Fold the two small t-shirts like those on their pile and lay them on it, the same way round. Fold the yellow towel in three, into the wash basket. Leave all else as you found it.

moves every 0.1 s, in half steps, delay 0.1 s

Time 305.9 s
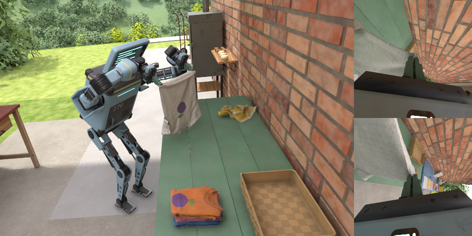C527 R461634614561550439536414465003e383613586 L512631664561550439536414465003e492653754

R504566488501500502500 L501536487501500502500
R503560493501500502500 L500532493501500502500
R502548496503500500500 L499526496501500502500
R504536499503502500500 L502522499501500502500
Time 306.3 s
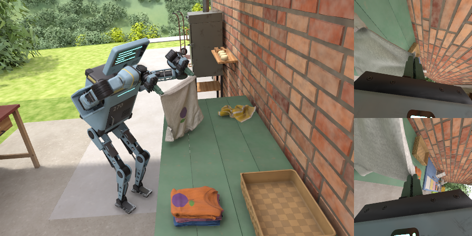C527 R462647611560552440537415463003e384620582 L512639661560552440537415463003e492657754

R511524509501500502500 L509518509502500503500
R522516521501500502500 L518514522
R534510535501500502500 L531508537501500502500
R543508548501500502500 L543506548
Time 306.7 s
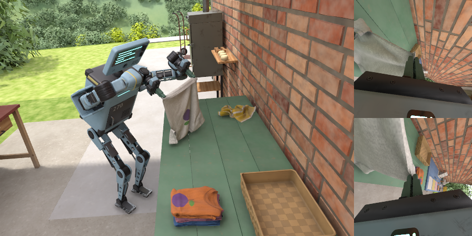C527 R465652614559554440538416462003e387623583 L514642664559554440538416462003e491659756

R551506555501500502500 L553506553501500502500
R554506552 L555506554
R552508542501500502500 L553508544501500502500
R546508526 L547512528
